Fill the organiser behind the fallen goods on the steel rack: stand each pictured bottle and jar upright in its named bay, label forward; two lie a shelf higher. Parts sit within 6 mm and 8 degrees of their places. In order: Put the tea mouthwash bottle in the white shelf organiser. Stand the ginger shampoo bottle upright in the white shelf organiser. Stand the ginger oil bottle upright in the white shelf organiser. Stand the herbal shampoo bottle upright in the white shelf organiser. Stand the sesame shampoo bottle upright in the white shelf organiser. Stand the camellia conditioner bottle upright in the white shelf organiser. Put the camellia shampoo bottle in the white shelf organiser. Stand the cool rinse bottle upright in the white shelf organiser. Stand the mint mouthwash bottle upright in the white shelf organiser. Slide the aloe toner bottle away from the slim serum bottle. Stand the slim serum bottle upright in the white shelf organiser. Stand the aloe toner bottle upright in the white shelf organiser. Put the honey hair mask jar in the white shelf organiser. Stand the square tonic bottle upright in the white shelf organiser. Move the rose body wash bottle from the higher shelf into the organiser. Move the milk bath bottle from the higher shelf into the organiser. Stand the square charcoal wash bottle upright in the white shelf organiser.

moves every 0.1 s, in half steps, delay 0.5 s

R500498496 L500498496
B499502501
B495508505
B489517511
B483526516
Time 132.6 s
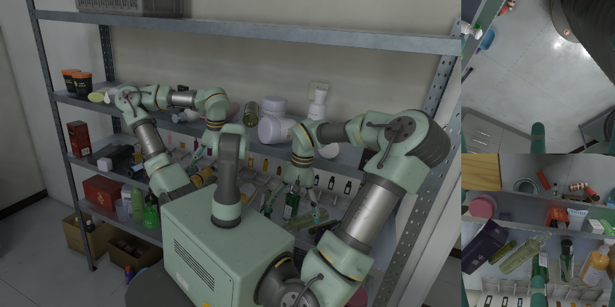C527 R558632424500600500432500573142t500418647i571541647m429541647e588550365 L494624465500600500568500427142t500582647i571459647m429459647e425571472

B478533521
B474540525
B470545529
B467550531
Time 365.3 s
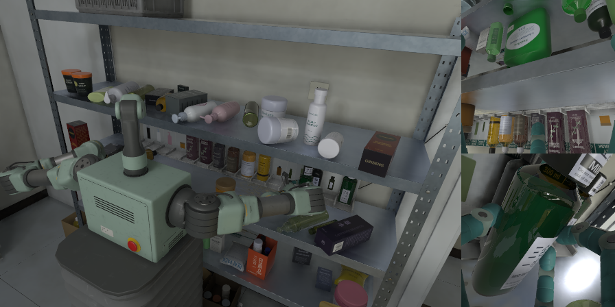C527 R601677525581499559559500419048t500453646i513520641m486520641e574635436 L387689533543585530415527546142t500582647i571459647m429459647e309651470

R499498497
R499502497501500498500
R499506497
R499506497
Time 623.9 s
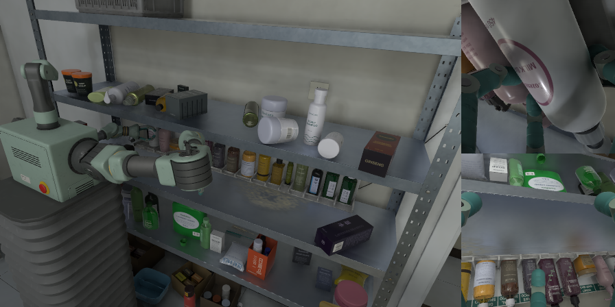C527 R468659494491592537428468562118t500433647i558533647m442534647e482593403 L389674657590516540459501591055t500558646i517484643m481484644e300665571

L497508497
L497506497
L499504497
L497502497
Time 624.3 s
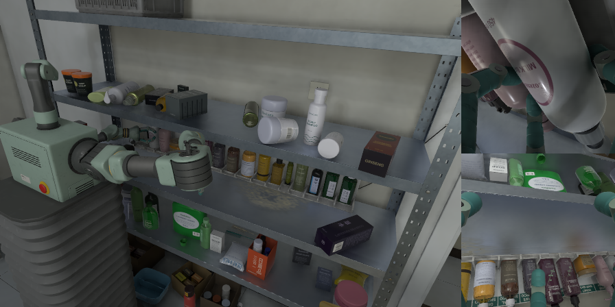C527 R468659495491592537428468562118t500433647i558533647m442534647e482593403 L389676656590516540459501591055t500558646i517484643m481484644e301666571

L497494497
hold
hold
hold
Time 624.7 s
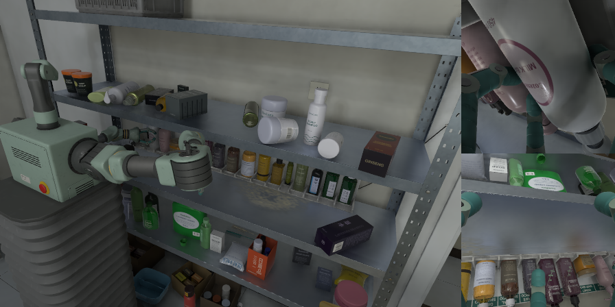C527 R468659494491592537428468562118t500433647i558533647m442534647e482593403 L389678656590515540459501591055t500558646i516484643m481484644e303667570

hold
hold
Lt500465494i499519495m499519496
L498496499t500484499i499508498m500508498
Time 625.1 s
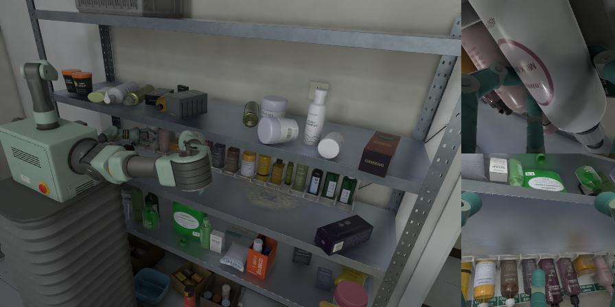C527 R468659494491592537428468562118t500433647i558533647m442534647e482593403 L389678656590515540459501591055t500558646i516484643m481484644e302667570

L497496501t500501500i501500500m499500500
L497496501t500502500i502499500m498499500
L497496501t500502500i503499500m497500500
L497498503t500502500i504499500m495499500
Lt500507500i518494502m482494502
L495498502t500513501i536484502m465485502
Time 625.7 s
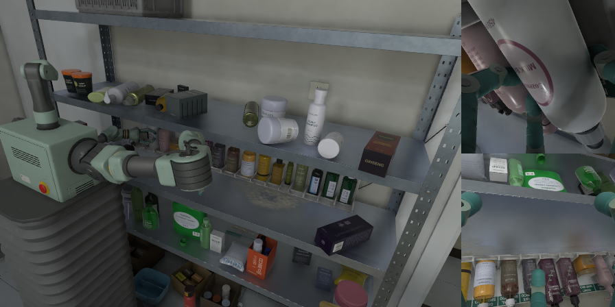C527 R468659494491592537428468562118t500433647i558533647m442534647e482593403 L389678657590515540459501591055t500559646i516484643m481483644e302667570

Lt500509501i537486501m462484500
L496498500t500502501i521492501m480493500
L497498503i505500500m496500500
Lt500502499m504503501
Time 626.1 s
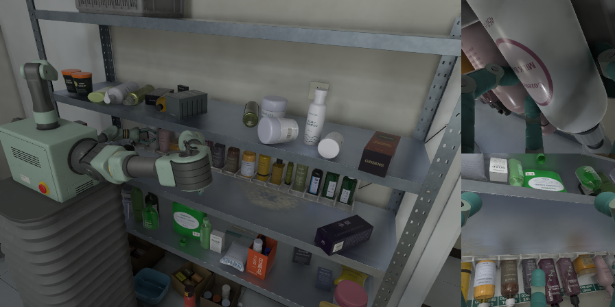C527 R468659494491592537428468562118t500433647i558533647m442534647e482593403 L389678657590515540459501591067t500564646i522480644m476480644e303667571

hold
L497498501t500503498
hold
L498498499
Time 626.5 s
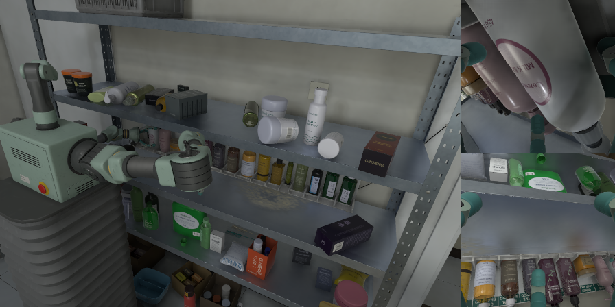C527 R468659494491592537428468561118t500433647i558533647m442534647e482593403 L388678657590515540459501591116t500569647i554468646m444467646e303667571

Lt500504499
Lt500496501
Lt500485501
Lt500478501
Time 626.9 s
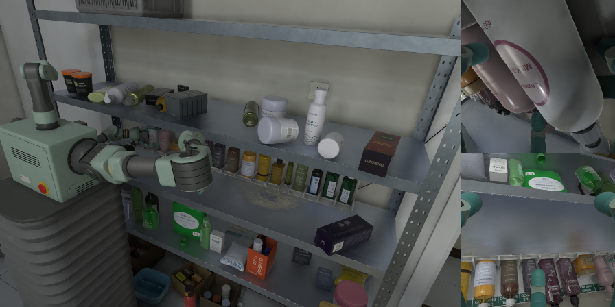C527 R468659494491592537428468562118t500433647i558533647m442534647e482593403 L388678658590515540459501591110t500569646i552470646m448470647e304666571

Lt500492500
Lt500503500
Lt500512499
Lt500514498
Lt500505499
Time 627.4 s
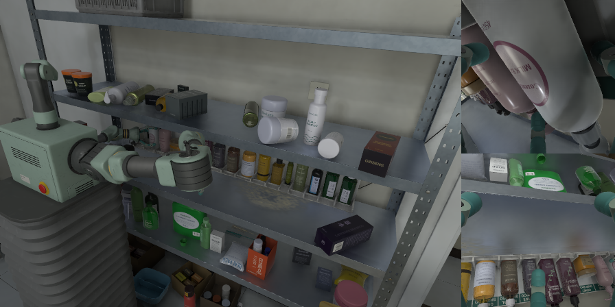C527 R468659494491592537428468562118t500433647i558533647m442534647e482593403 L388678658590515540459501591104t500560647i552470646m448470647e304666571

Lt500498500
Lt500495501
Lt500496501
hold
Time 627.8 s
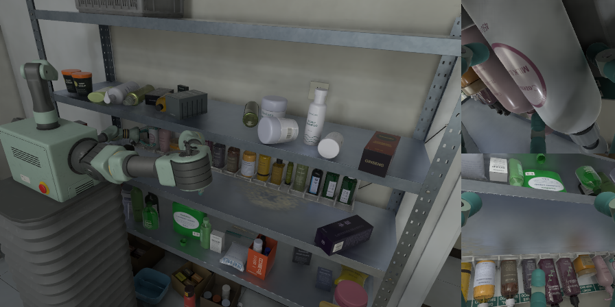C527 R468659494491592537428468562118t500433647i558533647m442534647e482593403 L388678658590515540459501591106t500562646i552470646m448470647e304666571

hold
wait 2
L496498498
hold
hold
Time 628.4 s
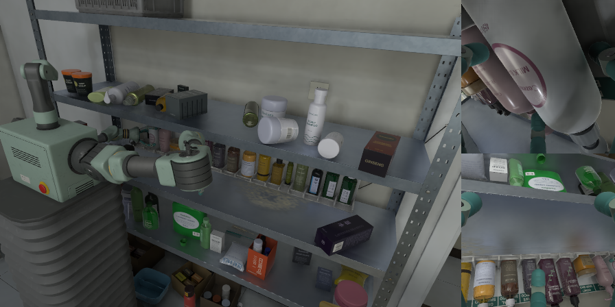C527 R468659494491592537428468562118t500433647i558533647m442534647e482593403 L388678658590515540459501591106t500562647i552470646m448470647e304666571

hold
L492496494
L484494491
L468486482498500499500
L456474471494502498500
L445454455483504495500
L443438439471508492500
L449432420459510489500e392462494
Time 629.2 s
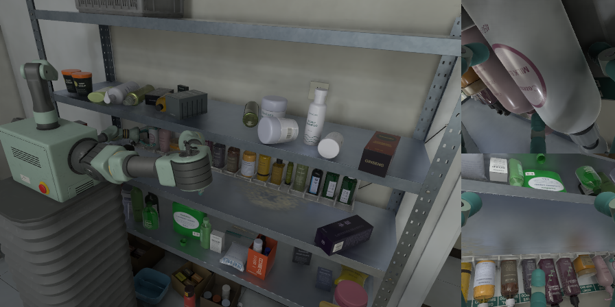C527 R468659494491592537428468562118t500433647i558533647m442534647e482593403 L388678658590515540459501591106t500562647i552470646m448470647e304666571

L458436404449510487500e393454492
L463450391440510488500e397452487
L466462384434512487500e406452482
L464474383429512488500e414454477
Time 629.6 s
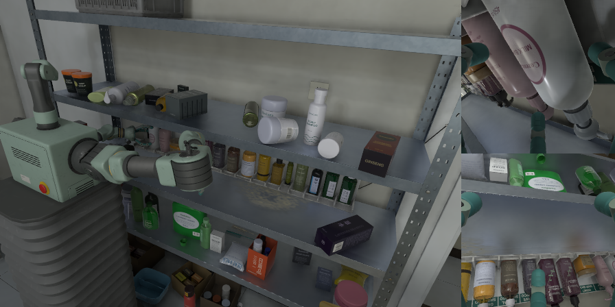C527 R468659494491592537428468561118t500433647i558533647m442534647e482593403 L380673652591516538460508592106t500562647i552470646m448470647e288666569

L462480384426510491500e423454477
L457488391424510494500e427456472
L453492394425508497500
L452498402425508499500
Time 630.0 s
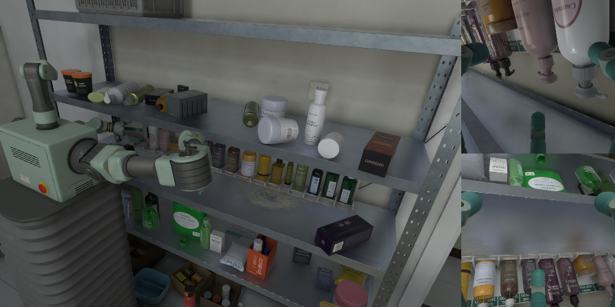C527 R468659494491592537428468561118t500433647i558533647m442534647e482593403 L373664638594520529466534588106t500562647i552470646m448470647e273659567

L454502407425508503500
L458506413425508508500
L461508417426508510500
L468510422427506515500
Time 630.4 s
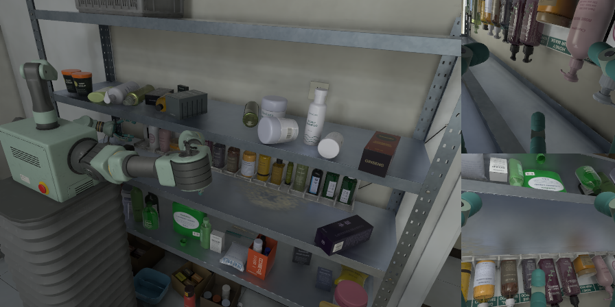C527 R468659494491592537428468562118t500433647i558533647m442534647e482593403 L366660615596524512474575561106t500562647i552470646m448470647e254648561

L473512424429504520500
L481512427431504525500
L485514431433502531500
L492516432435500536500
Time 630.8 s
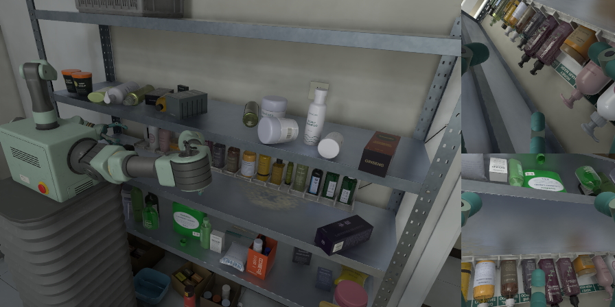C527 R468659494491592537428468562118t500433647i558533647m442534647e482593403 L358661600596528497474593527106t500562647i552470646m448470647e247643557

L495514433439496542500
L498512432443490548500
L500506433446486551500
L498500432452480553500
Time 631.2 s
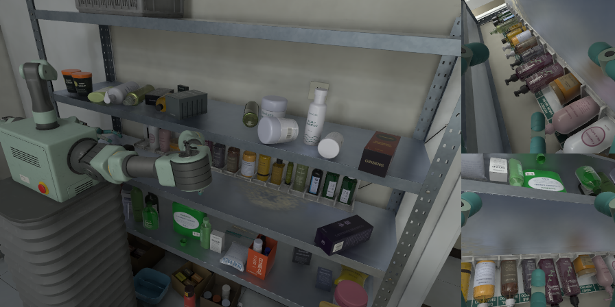C527 R468659494491592537428468562118t500433647i558533647m442534647e482593403 L353664585592534481463592485106t500562647i552470646m448470647e242636555

L497492436457474556500
L491482444463468556500
L484474454468462556500
L478464465473456554500
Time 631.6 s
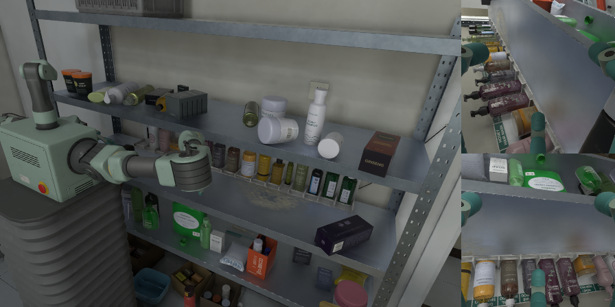C527 R468659494491592537428468562118t500433647i558533647m442534647e482593403 L352667572581548466442563449106t500562647i552470646m448470647e243632558

L471458475478452554500
L468454482484450550500
L468456489488452545500
L474466494491462531500
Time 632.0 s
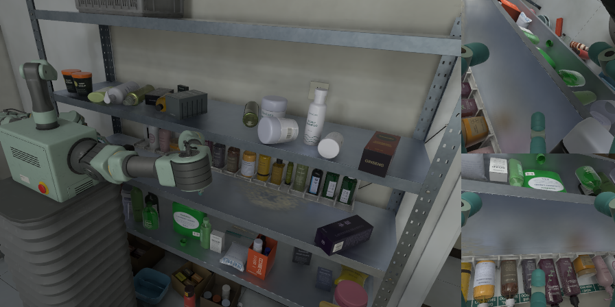C527 R468659494491592537428468562118t500433647i558533647m442534647e482593403 L351667562569562464436531430106t500562647i552470646m448470647e244628560

L482478497493474521500
L488488497
L494494498
hold
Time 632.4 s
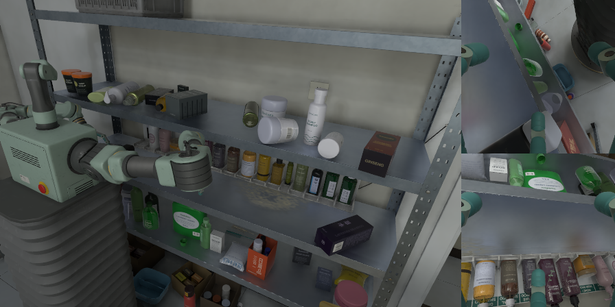C527 R468659494491592537428468562118t500433647i558533647m442534647e482593403 L346661557555578472454501411106t500562647i552470646m448470647e245621562

L499498497500500500500
hold
hold
hold
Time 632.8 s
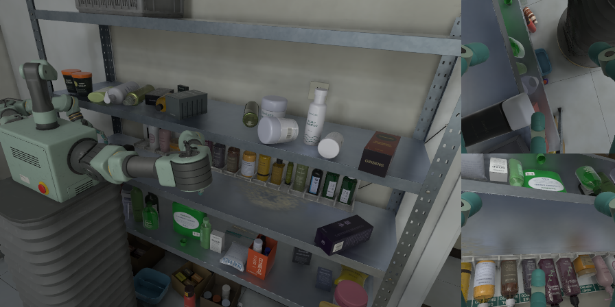C527 R468659494491592537428468562118t500433647i558533647m442534647e482593403 L343657557547586478471491405106t500562647i552470646m448470647e246617563

hold
hold
L501500498
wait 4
R499508497e501514503 L498508499e502502501
R499524497e501530503 L498524499e500520500
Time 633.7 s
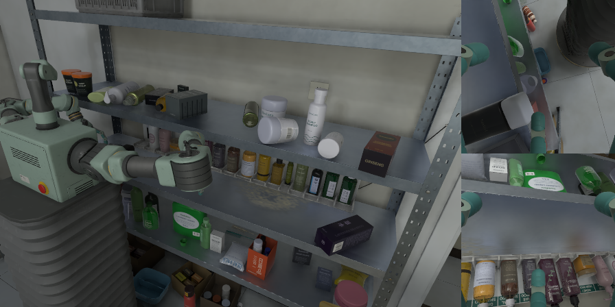C527 R468659494491592537428468562118t500433647i558533647m442534647e482593403 L342656557547586478472491405106t500562647i552470646m448470647e246617563

R499542497e501550503 L498542499e502540501
R499550497e502558501 L499550497e502554501
R499550497e502556501 L498548499e502554501
R499538497e502544501 L499538497e502544501
Re501526503 Le502526501
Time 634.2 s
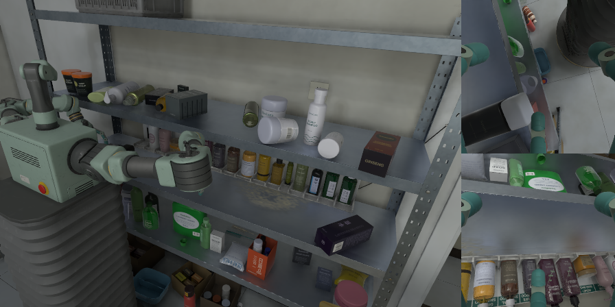C527 R468661494491592537428468562118t500433647i558533647m442534647e482595403 L343659557547586478472491405106t500562647i552470646m448470647e246617563

hold
R499498497
hold
L498500499
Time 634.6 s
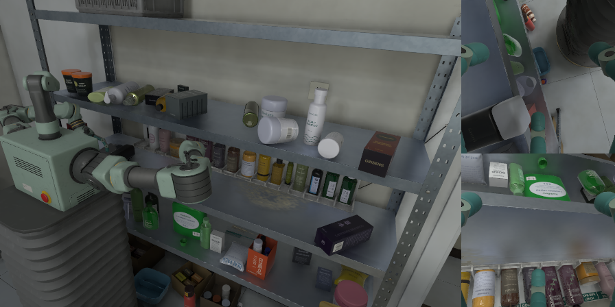C527 R468670494491592537428468562118t500433647i558533647m442534647e483604403 L343668557547586478472491405106t500562647i552470646m448470647e246627563

hold
hold
B495494500
B486483501
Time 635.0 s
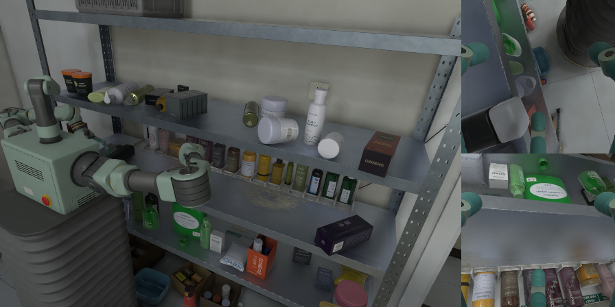C527 R468671494491592537428468561118t500433647i558533647m442534647e482605403 L343668557547586478472491405106t500562647i552470646m448470647e246628563

B476471501
B468463502
B463457502
R504500486 B462455502
B465458501
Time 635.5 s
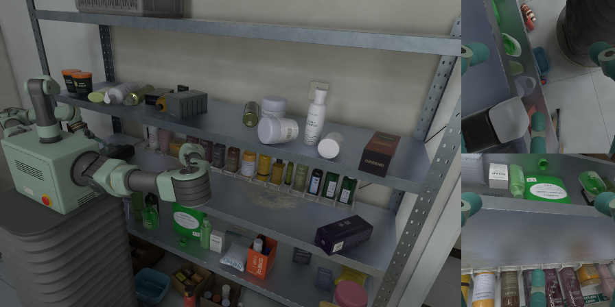C527 R468671494491592537428468562118t500433647i558533647m442534647e483605402 L343669557547586478472490405106t500562647i552470646m448470647e246628562

B470464501
B477473501
B487484501
hold
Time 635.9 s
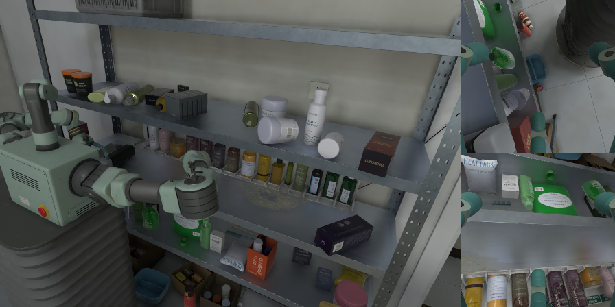C527 R476671476491592537428468561118t500433647i558533647m442534647e490604384 L350668537547586478472491404106t500562647i552470646m448470647e253628543

hold
hold
hold
hold
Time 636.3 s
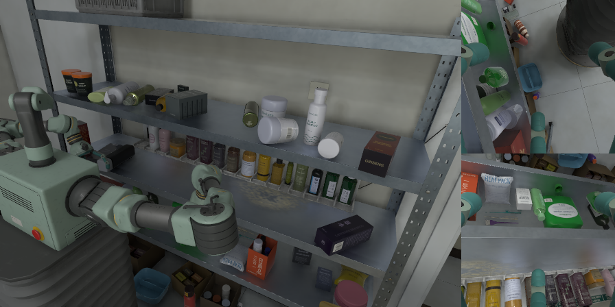C527 R485671456491592538428468561118t500433647i558533647m442534647e499606367 L359668517546586479473491404106t500562647i552470646m448470647e261628524

hold
hold
hold
hold
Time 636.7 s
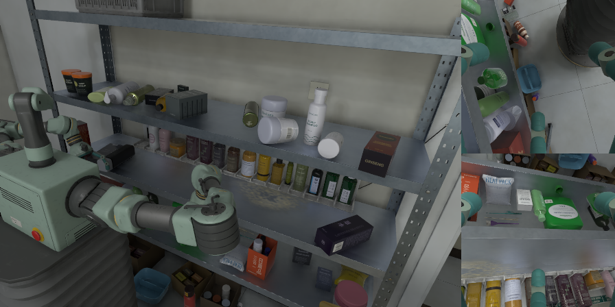C527 R484671457491592537427469561118t500433647i558533647m442534647e500605365 L358669518547585478473490404106t500562647i552470646m448470647e262628522

hold
hold
hold
L497496507502496501500t500504500i504498500m496498500
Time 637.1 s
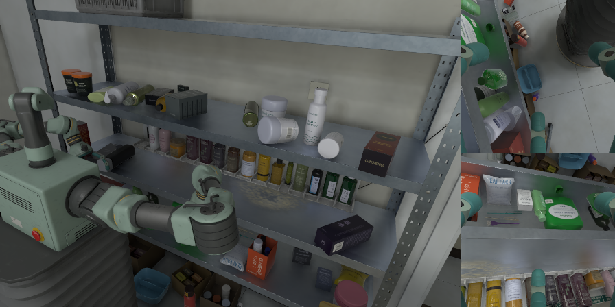C527 R485671455491592537427468561118t500433647i558533647m442534647e500605365 L359668516547586479473491404106t500562647i552470646m448470647e262628522

L497496523503490503500
L493498553505478504500t500503500
L491498579506468507500i502499500
L484498602508458508500
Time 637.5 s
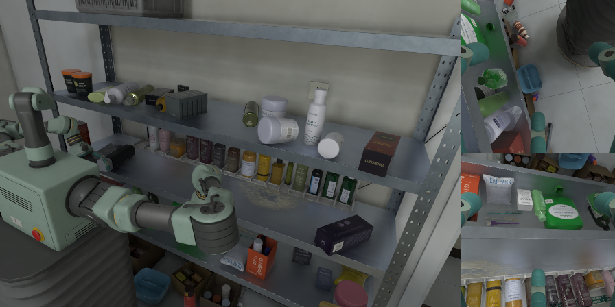C527 R485671456491592537427468561118t500433647i558533647m442534647e500605365 L359669517547586478473491404106t500562647i552470646m448470647e262628522

L479498613510454508500
L473498617512450507500
L469500615512450507500
L466502614512448507500
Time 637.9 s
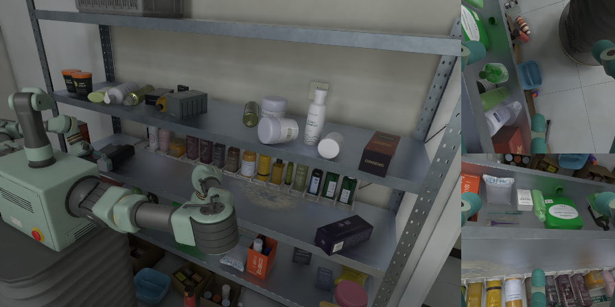C527 R485671456491592537427468561118t500433647i558533647m442534647e500605365 L358669521547587482478492403113t500565647i555468646m445468647e262628522

L464504613515446506500
L464508613515444506500
L462514612517442505500
L463520610516442504500
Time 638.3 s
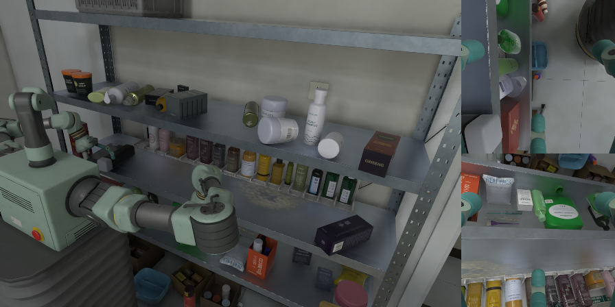C527 R485671456491592537427468561118t500433647i558533647m442534647e500605365 L355669542545589499506496400114t500565647i556468646m444468647e262627522

L463526608516440502500
L471532601512440503500
L477536590508444501500
L487530566502458501500
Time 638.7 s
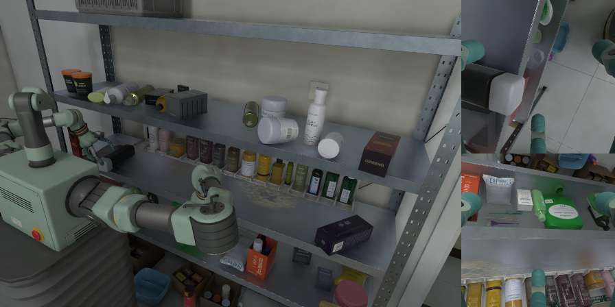C527 R485671456491592537427468561118t500433647i558533647m442534647e500605365 L349670563538590520538505408114t500565647i556468646m444468647e263627523

L493522543500472500500
L499510519500486500500
hold
L499498497
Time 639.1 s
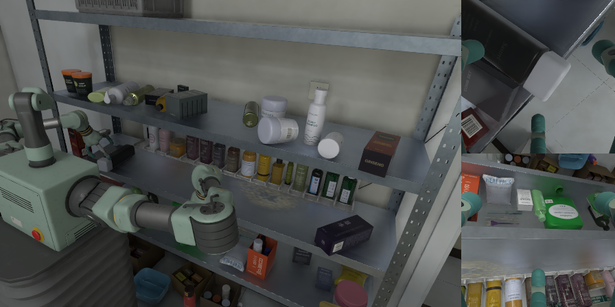C527 R485671456491592537427468561118t500433647i558533647m442534647e500605365 L342675584525588539569513428114t500565647i556468646m444468647e266629526

hold
hold
L501500503501496498500
L502506510499490497500
